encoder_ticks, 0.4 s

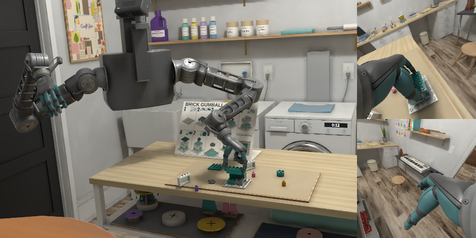R joints -12 60 52 135 83 -94 48, 380 -383 393, 11 41 -91, 97 -26 0, 96, tips 15 -12 123, 21 106 124, 4 106 125, -13 107 122. L joints 53 60 -79 119 24 -80 115, 511 260 81, 16 -17 -97, -72 -69 0, 40, tips 15 -9 125, 15 -82 125, 7 -45 62, -10 -42 56. Torso joints 437. Base. Camera 1935 -416 645, -93 29 -21, 31 95 -7
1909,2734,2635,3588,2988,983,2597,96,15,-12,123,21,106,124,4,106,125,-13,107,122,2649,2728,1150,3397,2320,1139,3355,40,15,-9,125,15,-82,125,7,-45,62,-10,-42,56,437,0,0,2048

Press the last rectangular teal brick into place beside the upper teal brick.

1909,2734,2635,3588,2989,983,2597,96,15,-12,123,21,106,124,4,106,125,-13,107,122,2643,2718,1149,3387,2315,1131,3368,24,16,-24,124,16,-68,124,7,-45,62,-10,-42,56,437,0,0,2048
